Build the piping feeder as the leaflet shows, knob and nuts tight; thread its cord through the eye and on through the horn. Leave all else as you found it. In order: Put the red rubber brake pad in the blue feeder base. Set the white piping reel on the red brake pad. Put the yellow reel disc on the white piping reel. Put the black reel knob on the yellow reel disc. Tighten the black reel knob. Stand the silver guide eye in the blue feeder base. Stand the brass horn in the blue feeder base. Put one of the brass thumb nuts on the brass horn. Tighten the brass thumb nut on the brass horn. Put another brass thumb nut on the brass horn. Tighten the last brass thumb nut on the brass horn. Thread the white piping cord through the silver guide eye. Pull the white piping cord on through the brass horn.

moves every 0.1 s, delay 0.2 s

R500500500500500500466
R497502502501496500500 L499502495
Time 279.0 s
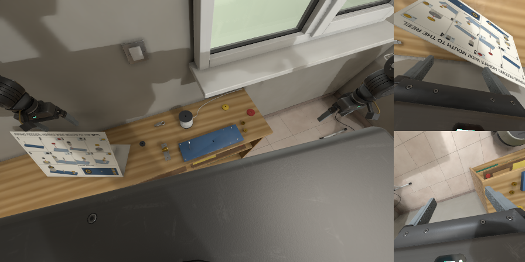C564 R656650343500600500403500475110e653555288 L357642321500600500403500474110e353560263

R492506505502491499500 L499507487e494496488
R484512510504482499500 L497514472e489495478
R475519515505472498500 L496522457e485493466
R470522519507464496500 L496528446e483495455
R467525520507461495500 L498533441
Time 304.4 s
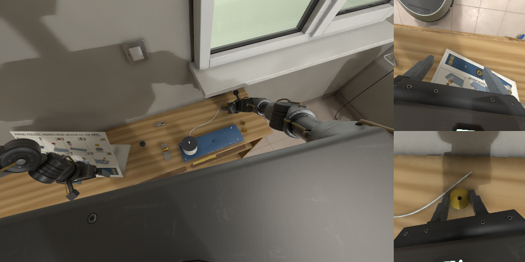C564 R548712402457575550576500565045e581615322 L388672273500600500403500474110e347572240

hold
R498492498
R493484493500499500500
R481478480500497500500
R468477466500495500500
R460477453500494500500
R459476449500494500500
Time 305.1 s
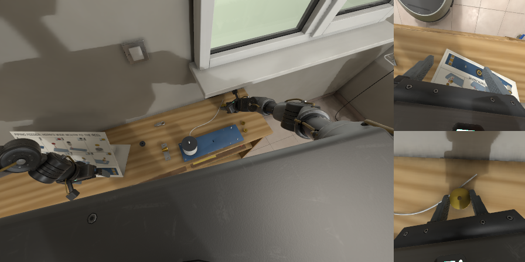C564 R541706395456575549574500567045e595613319 L388672273500600500403500475110e347572240

R461477445499494501500
R463477445499494501500
R466478443500494501500
R468478442500494500500
R470478440500494500500
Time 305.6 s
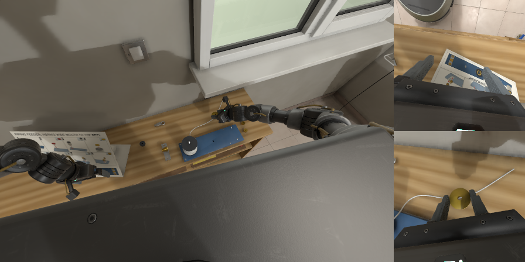C564 R524695371452575545568500574045e607612312 L388672273500600500403500475110e347572240

R471477440500495500500
R472478440500495501500
R472477440500495501500
R471477440500494501500
R471477441500494500500
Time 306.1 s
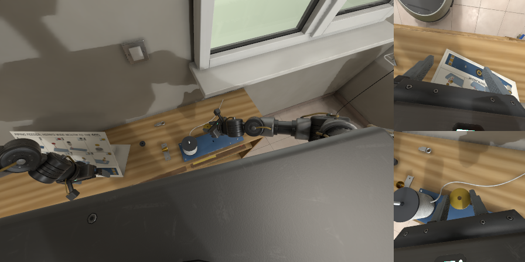C564 R512684343448575541561500579045e611614306 L388672273500600500403500475110e347572240

R473478447500495500500
R476480454500496500500
R482486466500497501500
R488491478
R495496489
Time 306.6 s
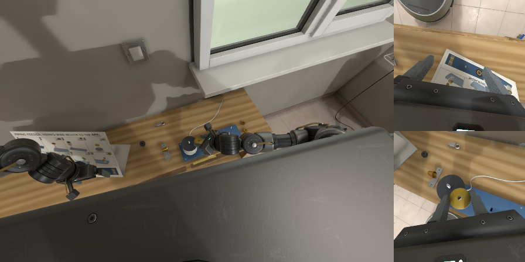C564 R501675319445575537555500583045e608621300 L388672273500600500403500475110e347572240

R498498496
hold
hold
R493501505
R486501510
R477502516
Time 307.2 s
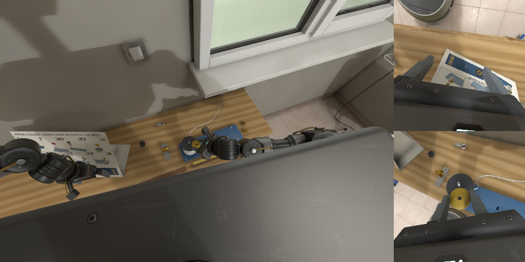C564 R499674316444575536555500584045e607622299 L388672273500600500403500475110e347572240

R475503517
R479505513
R488507508
R496508503
R500506501
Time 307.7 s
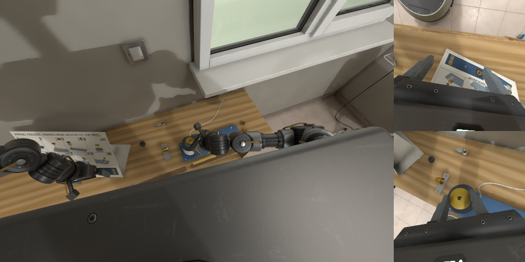C564 R490676322444575536555500584045e597624304 L388672273500600500403500474110e348572239

R500505499
R500504500
R500503500
hold
hold
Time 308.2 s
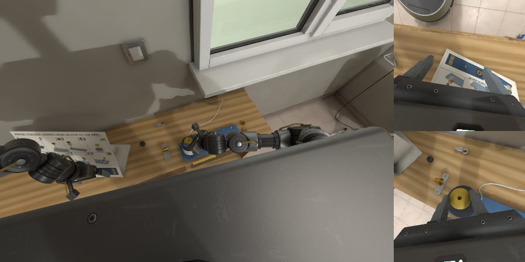C564 R489678323444575536555500584045e596624303 L388672273500600500403500475110e347572240

hold
R500505500
R500510500
R500513500
R500512499
R500510500
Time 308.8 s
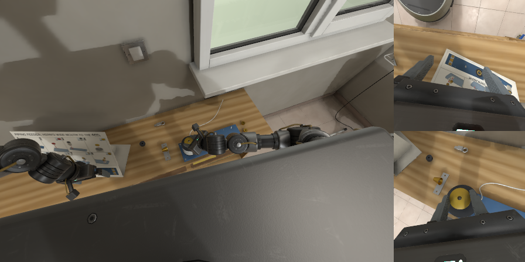C564 R489681323444575536555500584045e596625302 L388672273500600500403500475110e347572240

R500508500500499499515
R500509500
hold
R500509500499500499500
hold
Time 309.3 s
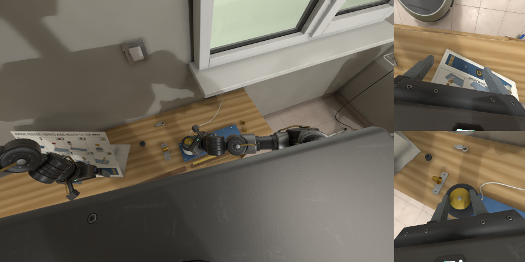C564 R489682324444574537555500584045e596626303 L388672273500600500403500475110e347572240

R498504501
hold
hold
hold
hold
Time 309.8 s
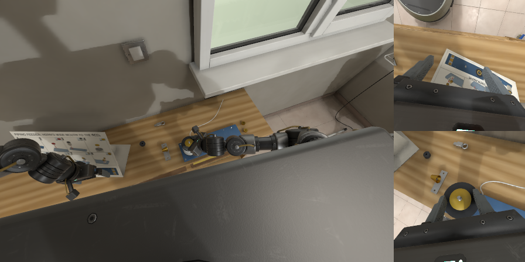C564 R489684323444575536555500584060e595626302 L388672273500600500403500475110e347571240

R500494500 L508500502500504500500
R500488500 L518500504500509500500
R500479500 L535501509500516500500
R501475500 L547502513500522500500
R501477500 L550502516500525500500e523517552
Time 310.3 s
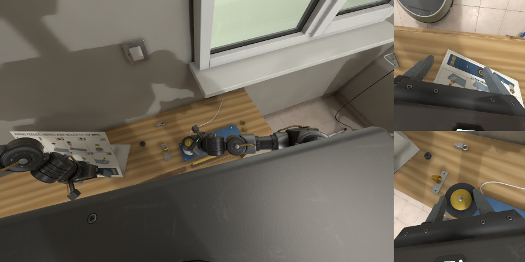C564 R489682323444575536554500584060e596625303 L392672274500600500402500481110e349574245

R501484501 L543501514500525500500
R500492501 L530500510500519500500
L519500505500513500500
L508500502500506500500
L503500500
